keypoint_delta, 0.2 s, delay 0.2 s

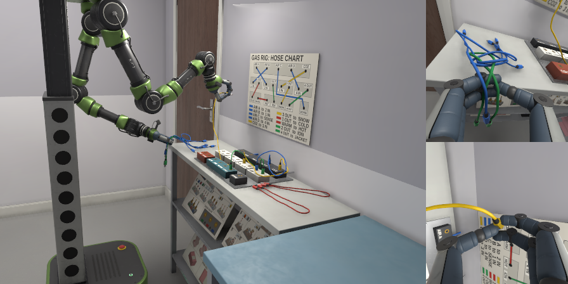R 89 173 1709, 69 50 52, 40 -87 29, 0, tips 0 -6 127, 12 13 132, -12 -1 127. L -202 444 1738, 89 40 22, 32 -19 -93, 0, tips 0 4 129, 12 -2 131, -12 -3 130. Base. Camera 1334, 1 24 97, 100 -3 0

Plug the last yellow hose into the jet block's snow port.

R482452538513498479521501461t500502501i500484489m500501500 L500500500t500494496i500506497m500505497 B500500500
